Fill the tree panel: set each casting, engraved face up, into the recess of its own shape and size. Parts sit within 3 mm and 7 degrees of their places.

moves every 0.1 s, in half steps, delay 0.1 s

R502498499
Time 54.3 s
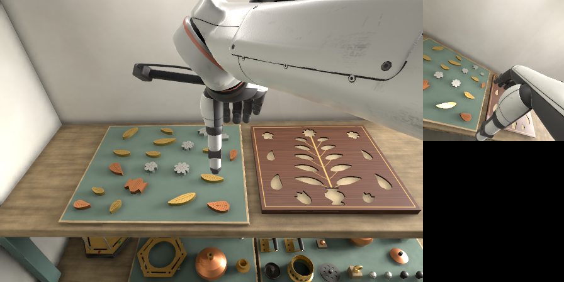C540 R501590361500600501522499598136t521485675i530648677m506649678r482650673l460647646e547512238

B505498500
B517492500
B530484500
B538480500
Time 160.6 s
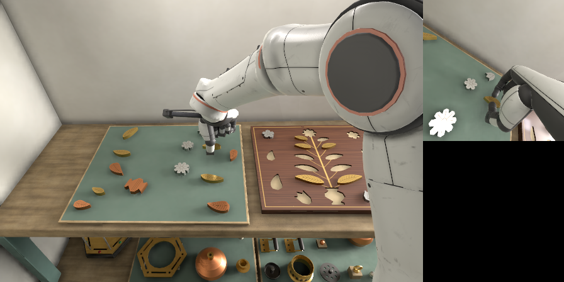C540 R492641413498600500510500600005t524546655i526583657m509562591r486558581l469559574e536523301

R503496498
R524490495500502500500m500502499r500502499
R552482493500504500500
R587480489500508500500
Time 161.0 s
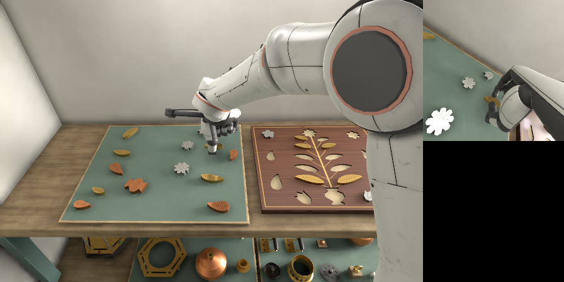C540 R497640412498600500511500599006t524546655i526583657m509564589r486560580l469559573e538521299

R612482485500512500500
R623486483500512503500
R628486482498512501500
R623490483500512500500
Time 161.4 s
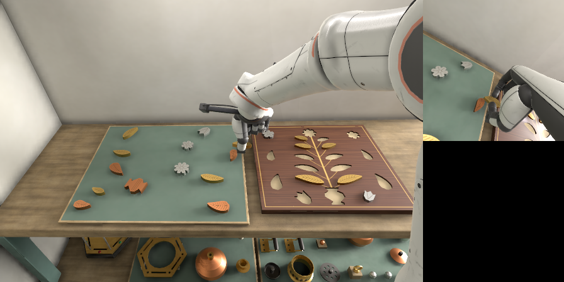C540 R523637409497600500520500598006t524546655i526583657m509564589r486560580l469559573e547517291

R622494485500512500500
R619498484499512498500
R610500486499510498500
R591502488499508498500
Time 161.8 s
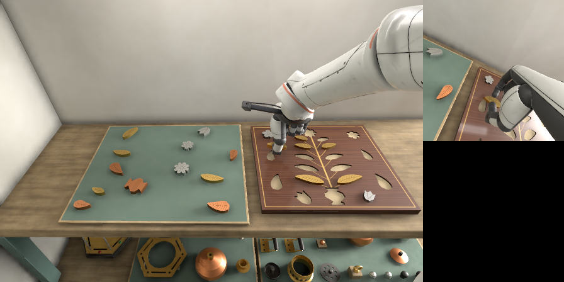C540 R548636406496600501528501596006t524546655i526583657m509564589r486560580l469559573e554515286

R577506489499508498500
R561508491500506497500
R548510493502506499500
R532512496
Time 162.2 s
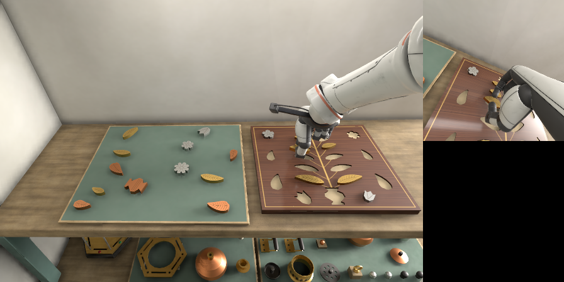C540 R562639404496600501532500595006t524546655i526583657m509564589r486560580l469559573e556515286

R519514495
R509508498
hold
hold
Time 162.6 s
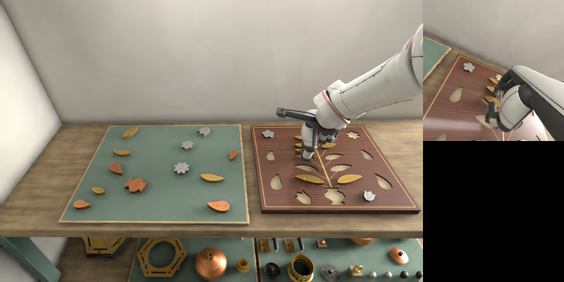C540 R565641404496600501533500594006t524546655i526583657m509564589r486560580l469559573e557515287

R500498497
hold
hold
hold
R502506499
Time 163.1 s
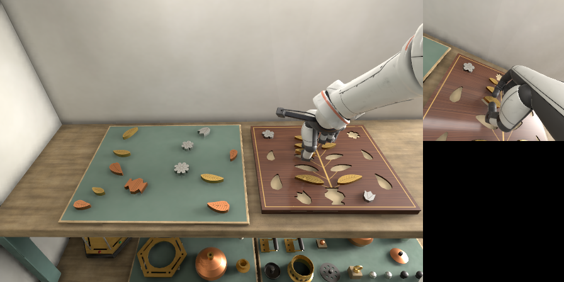C540 R565641403496600501533500594006t524546655i526583657m509564589r486560580l469559573e557515287

R502514499500502500500
R502516499
R502510499500500500500
hold
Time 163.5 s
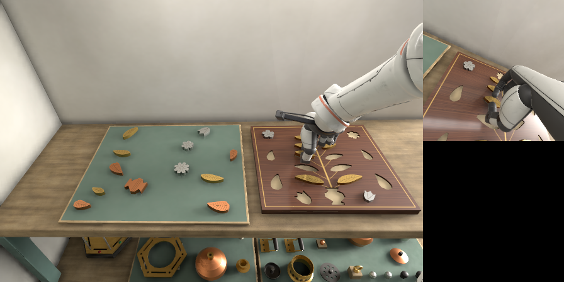C540 R565644404496600501534500594006t524546655i526583657m509564589r486560580l469559573e557516290

R500502497
hold
hold
hold
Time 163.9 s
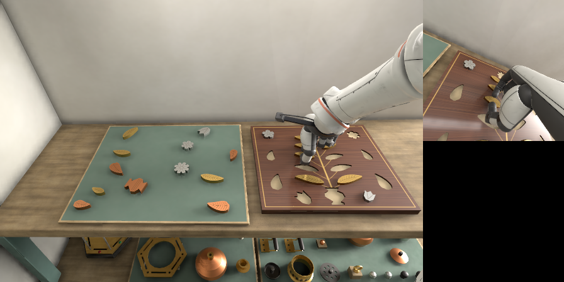C540 R565645403496600501534501594006t524546655i526583657m509564589r486560580l469559573e557516290

Rt501506497i501494497
R502500499t500499500i500499500
Ri500501500
R502498499t500498500i500502500
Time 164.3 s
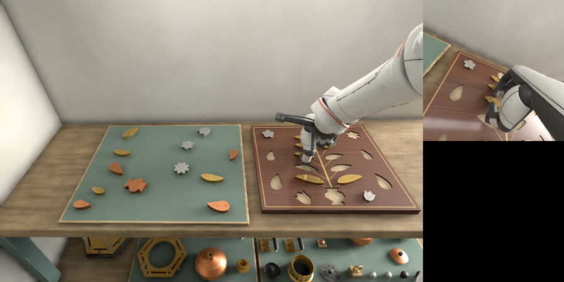C540 R565645404496600501533500594007t524545655i526582657m509564589r486560580l469559573e557516290

R500490497t500497500i500504500
R498480497t500497500i499504500
R487476490500498500500t500493500i499510500m500498506r500499502l501498503
R470478478500496500500t500492499i499511499m500497510r500497509l501496505
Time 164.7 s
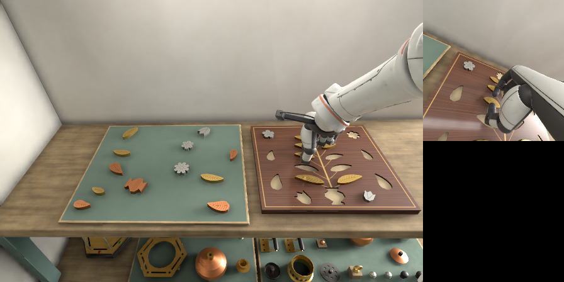C540 R564642403496600501533500594013t524541655i525588657m509564591r486560581l469559573e557515287

R437482455500492500500t500495499i499508499m500498511l501498508
R407484435500488500500t500499500m500500508r500499504l500499505
R391486425499486498500m500500506r500500503l500500503
R393490423499486498500r500500503l500500502
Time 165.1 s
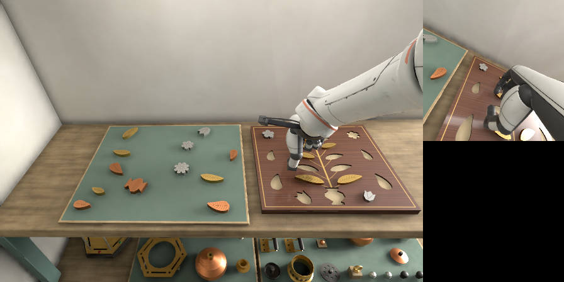C540 R546638391497600501526500597021t524537655i524596656m509562603r486557589l469556580e554512275

R390496423497486500500m500500502l501500502
R390500423498486501500r500500503l501500503
R391504425498486501500r500500503
R395506426497486502500l500500502
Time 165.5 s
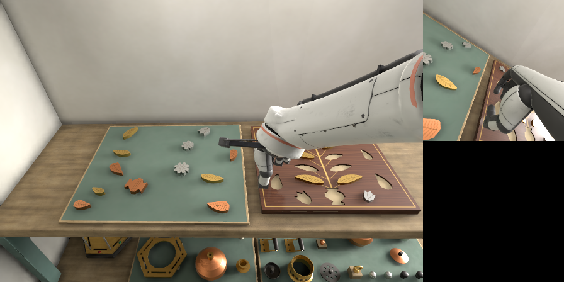C540 R523637375499600502516498599021t524537655i524596656m509562605r486557593l470556584e555511264

R401510430496486501500
R411512437496488501500
R428516449497490502500
R444518460497492502500
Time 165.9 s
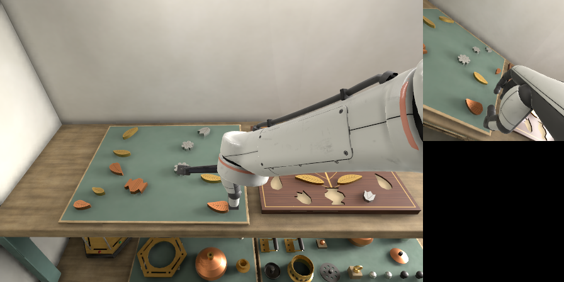C540 R503640361500600501508499600021t524537655i524596656m509562605r486557594l470556585e555511263

R461518472497494502500
R475518481498496501500
R490512490
R498504497
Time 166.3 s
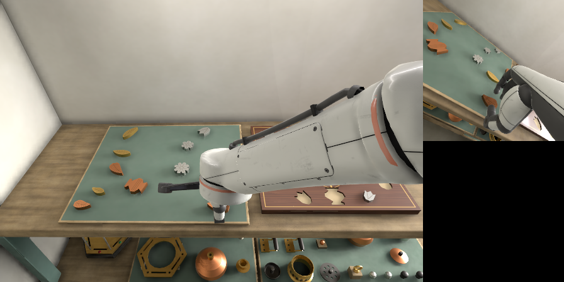C540 R497643357500600501505499600021t524537655i524596656m509562605r486557594l470556585e553511265

hold
hold
hold
hold
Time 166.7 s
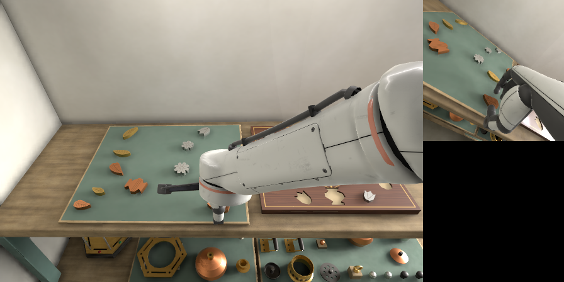C540 R497643357499600500505500600021t524537655i524596656m509562605r486557594l470556585e553511266

hold
R501500502
hold
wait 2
R502510499501498502500t501505500i501495500
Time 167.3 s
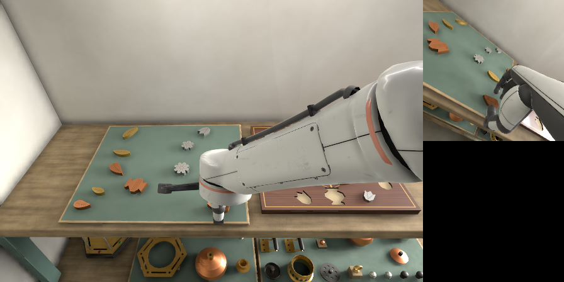C540 R497644357499600500505500600021t524537655i524596656m509562605r486557594l470556585e552512266

R500520500
R502516499t500504500i500495500
Rt500502500i500495500
Ri501495500
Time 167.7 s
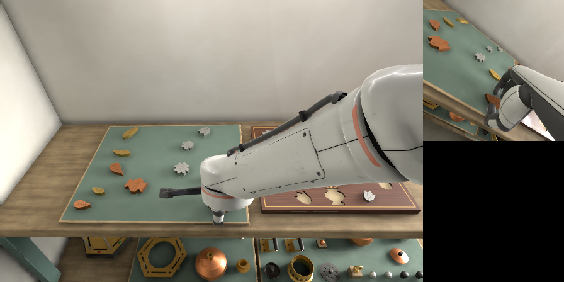C540 R497647357499600500504500600013t524542655i524591657m509562605r486557594l470556585e551512268

Rt500502500i501495500
Rt500503500i501495500
Rt500504500i500495500
Rt500502498i500497498r500500499
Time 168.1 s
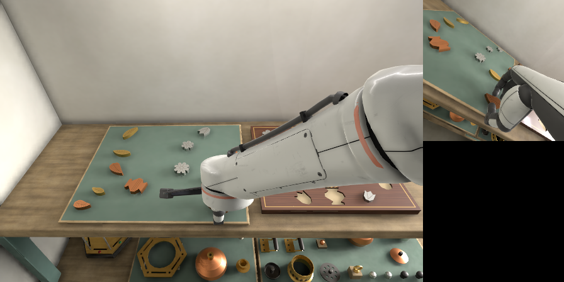C540 R497646357499600501504499600010t524543656i525587658m509562605r486557594l470556585e551512267

Rt501507496i501493496m500500496r500500496l501500497
R503494500t501512494i502488493l501501496
R503486500t501514494m500500495r500500496
R500476500t501515494i502486493m500500495r500500496l501501496
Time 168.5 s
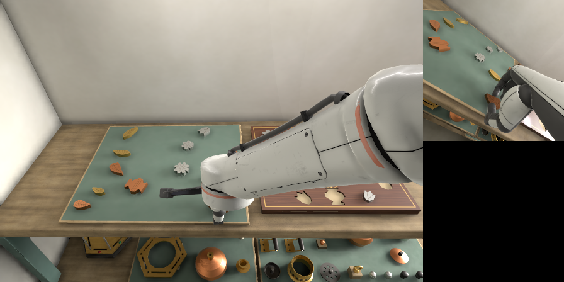C540 R497645357499600501504499600010t525543655i525586657m509562601r486557590l470556581e552512267

R500472500498500501500r500500496
R502478499m500500496r500501496l500501497
Rm500500496r499501496l500501497
hold
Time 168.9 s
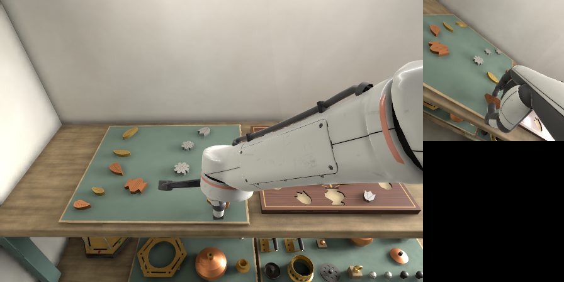C540 R497641357498600500504500600010t524543655i525586657m509562595r486558585l470558577e554511264

Rm500500496r500501496l500501497
R503498500500502500500
R512492506500512500500m500501497r500501497l500501497
R526488510500526500500m500502498r499502498
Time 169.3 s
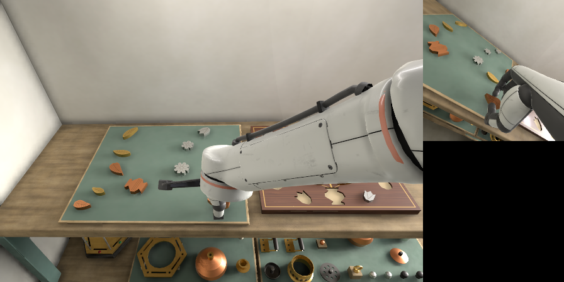C540 R497641358498600500508500600010t524543655i525586657m509562591r486559581l469559574e554511264

R543486520500546500500
R555488526500560500500
R560490529499564498500
R563490530500568497500
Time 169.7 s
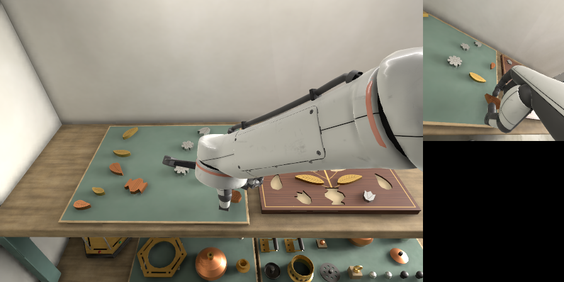C540 R508639363497600500546501589011t524543655i525586657m509564590r486560580l469559572e551512268

R563492530500568497500
R563496530499568498500
R563498530499568498500
R560498529500566497500
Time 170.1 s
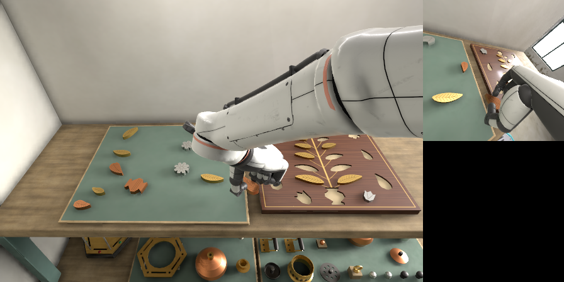C540 R521638369497600501584502555011t524543655i525586657m509564590r486560580l469559572e546513277

R556500527500562497500
R554502524500558497500
R549504521499550498500
R539504518500542500500
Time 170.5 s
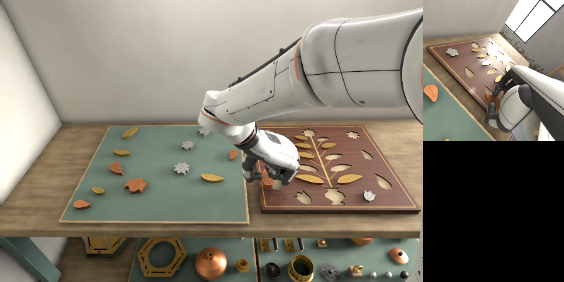C540 R533638375498600501599502514011t524543655i525586657m509564590r486560580l469559572e542516288

R531506514502532499500
R525508509500524497500
R518510507499516498500
R511510504500510500500
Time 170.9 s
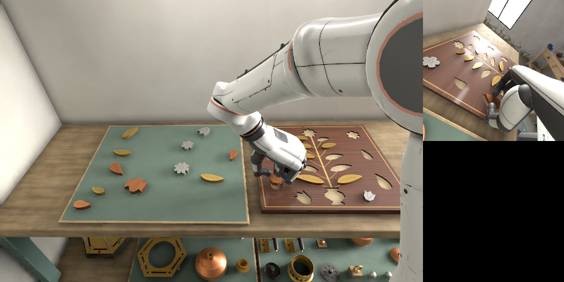C540 R538641378498600501600502494011t524543655i525586657m509564590r486560580l469559572e541519295

hold
hold
hold
hold
hold
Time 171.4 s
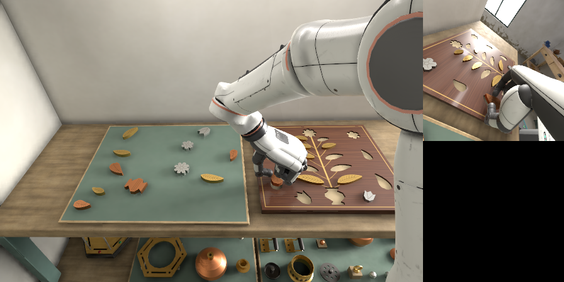C540 R539641378498600502600502493011t524543655i525586657m509564590r486560580l469559572e541519296

R503506498
R505512496
R503514498503502500500
R502510499
R502506499500500500500
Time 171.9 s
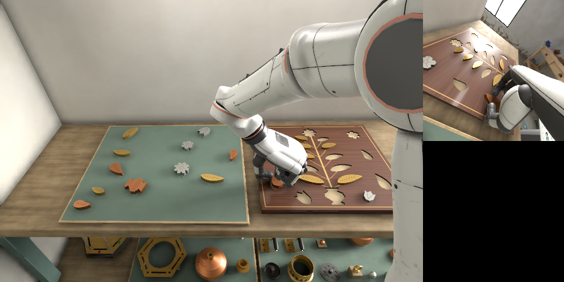C540 R539644378498600503600502492011t524543655i525586657m509564590r486560580l469559572e540520297

hold
R502498499
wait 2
R502500499t500508497i501493497
Rt500501500i500499500
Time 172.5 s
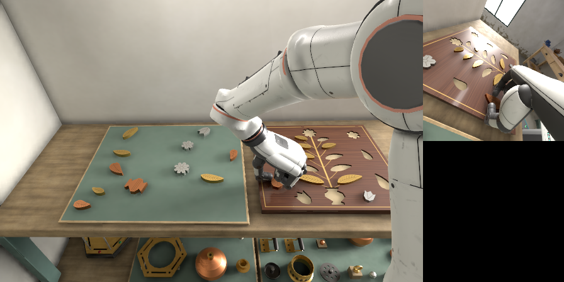C540 R539645378498600502600502492011t524543655i525586657m509564590r486560580l469559572e540520297

Rt500499500i500501500
Rt500498500i500502500
R500490497t500497500i500503500
R498480497t500496500i499507500m500499506r500500504l501498503
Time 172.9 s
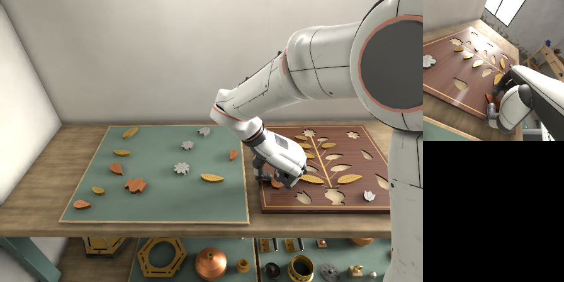C540 R539645378498600502600502492014t524541655i525588657m509564590r486560580l469559572e540520297

R485478497500498500500t500498500m500498510r500498505l501496505
R465482494500496500500t500500499m500498511r500496506l501497507
R426484489500490500500m500500508r500498507l500499504
R392486485500484500500m500500505r500499506l501500503
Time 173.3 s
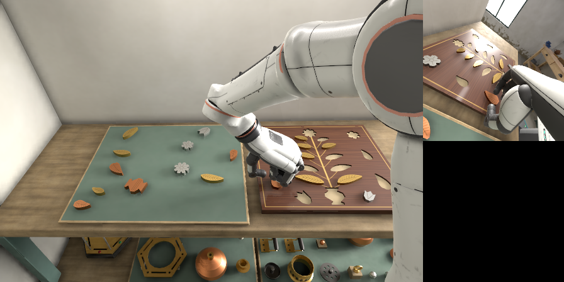C540 R530641377498600502600502496017t524540654i524594657m509562602r486557587l469556579e538519295

R377488481500480500500m500500503r500501505l501500502
R374488481498476501500m500500502r500500503l501500502
R375490482498474501500r500500503l500500503
R373492482500472503500
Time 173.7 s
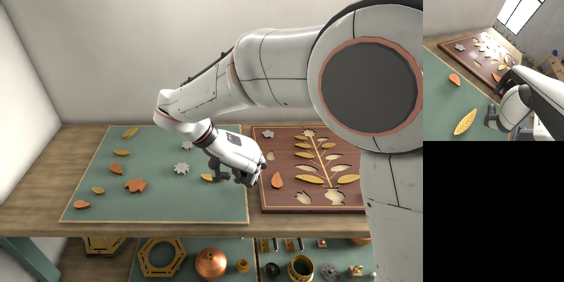C540 R502638373499600502599500513017t524540654i524594657m509562605r486557592l470556582e528522294

R375494482500472503500l500500502
R374494481500468503500
R374496484500466503500l501500501
R375498482500464503500
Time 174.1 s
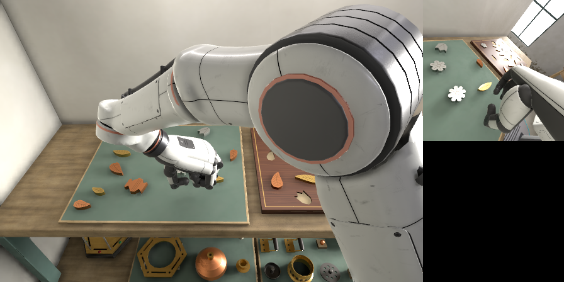C540 R475637370499600502594500535017t524540654i524594657m509562605r486557594l469556584e517526293

R373500482500462503500
R375500482500460503500
R374502484500456503500
R374504484500454503500
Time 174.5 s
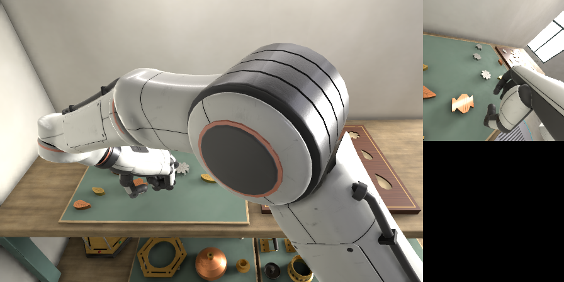C540 R447637366500600501579500562017t524540654i524594657m509562605r486557594l470556584e506533292

R374506484500452503500
R377508484501450504500
R388510485501452504500
R396508486501456504500
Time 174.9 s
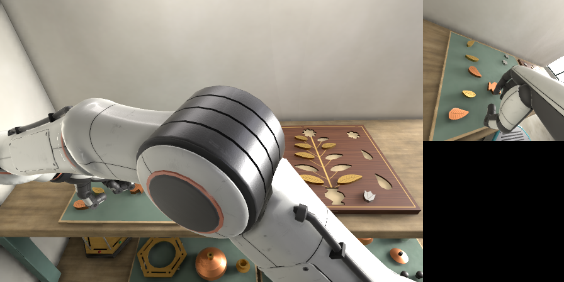C540 R420639362500600500552500585017t524540654i524594657m509562605r486557594l470556584e496541290

R413510489500462503500
R431512492500468503500
R452514497501476504500
R470514498501486504500
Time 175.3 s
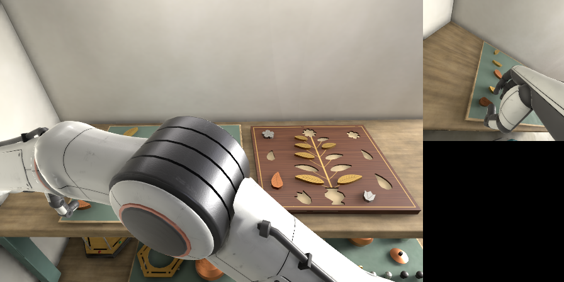C540 R404642360500600500531500595017t524540654i524594657m509562605r486557594l470556584e490546289

R487508500501494504500
hold
hold
hold
